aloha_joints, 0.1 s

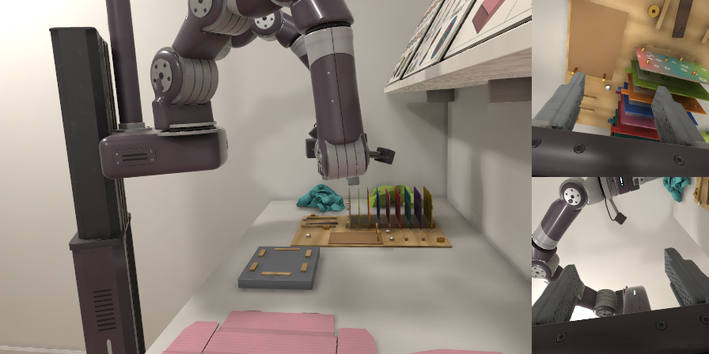R joints 53 46 29 99 -127 -94 -85, 325 -244 283, 26 97 1, 0 2 -100, 94. L joints -25 43 22 78 -1 33 4, 489 -11 160, 6 -2 -100, 37 93 1, 76. Torso joints 805. Base. Camera 13 -1036 356, 22 96 -16, 97 -24 -6
[-0.440, 0.752, 0.382, 1.367, -0.020, 0.575, 0.076, 0.81, 0.918, 0.803, 0.503, 1.735, -2.223, -1.646, -1.486, 1.00, 0.805, 0.000, 0.000, 0.000]

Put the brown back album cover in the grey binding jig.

[-0.505, 0.891, 0.314, 1.202, -0.004, 0.656, 0.083, 0.81, 0.918, 0.803, 0.503, 1.735, -2.223, -1.646, -1.486, 1.00, 0.805, 0.000, 0.000, 0.000]
